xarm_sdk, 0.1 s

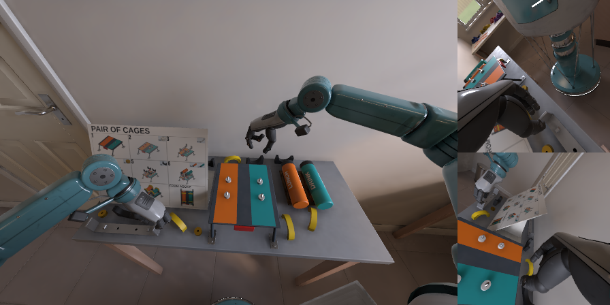R 510 -220 993, 0 0 -100, 68 74 0, 20, tips 15 23 124, 15 71 125, 6 43 74. L 414 151 854, 11 23 -97, 40 88 26, 22, tips 15 -29 124, 21 -65 125, 4 -65 126. Base. Head -15 43. Camera 163 -22 1330, 71 -19 -68, -26 -96 0
right.set_servo_cartesian([510.2, -220.1, 992.9, 179.9, -0.3, 137.5])
right.set_gripper_position(174)
right.move_thumb(15.2, 22.6, 124.4)
right.move_index(15.3, 70.9, 125.3)
right.move_middle(6.5, 43.5, 74.0)
left.set_servo_cartesian([414.3, 151.5, 854.4, 165.1, -0.1, 155.2])
left.set_gripper_position(193)
left.move_thumb(14.9, -28.5, 124.4)
left.move_index(21.0, -65.1, 125.3)
left.move_middle(4.3, -65.5, 125.7)
base.move(0.0, 0.0, 0.0)
head.move(-15.3, 42.9)

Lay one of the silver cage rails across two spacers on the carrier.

right.set_servo_cartesian([510.2, -220.2, 992.7, 179.9, -0.3, 137.5])
right.set_gripper_position(176)
right.move_thumb(15.1, 22.1, 123.9)
right.move_index(14.6, 71.6, 125.0)
right.move_middle(6.4, 43.6, 74.2)
left.set_servo_cartesian([415.3, 151.2, 847.4, 165.1, -0.1, 155.4])
left.move_thumb(14.4, -28.2, 124.2)
left.move_index(21.0, -65.3, 125.4)
left.move_middle(4.3, -65.4, 125.7)
